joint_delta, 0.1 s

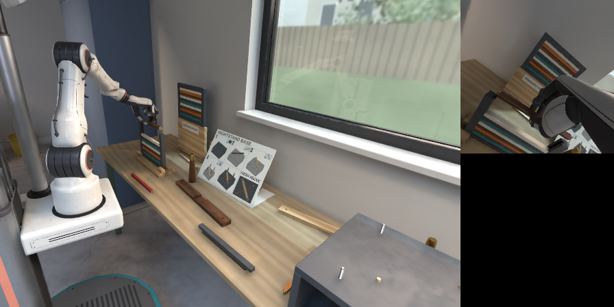R joints -66 20 98 -79 58 80, 476 536 1037, 28 2 -96, 95 15 28, 7, tips 22 53 175, 34 82 177, 8 82 177, -14 61 80, -31 59 72. Torso joints 499. Base. Camera 71 -948 1461, 52 77 -38, 84 -54 5

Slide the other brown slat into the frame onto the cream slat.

R499506510483494525493t503529488i496483493m499484492r499500499l501500500 B500500500
